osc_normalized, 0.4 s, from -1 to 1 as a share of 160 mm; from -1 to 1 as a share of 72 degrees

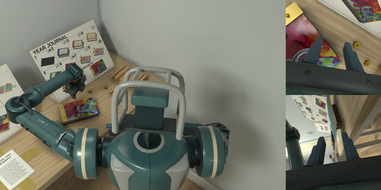R 294 166 64, 0 99 -17, 6 -17 -98, 34. L 527 352 73, 34 15 -93, 86 -45 24, 42. Base. Camera -556 30 1071, 73 -1 -68, -1 -100 0

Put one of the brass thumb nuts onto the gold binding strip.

[0.000, 0.000, 0.000, 0.000, 0.000, 0.000, 0.39, 0.369, -0.206, -0.031, -0.170, 0.147, 0.423, 0.23, 0.000, 0.000, 0.000]
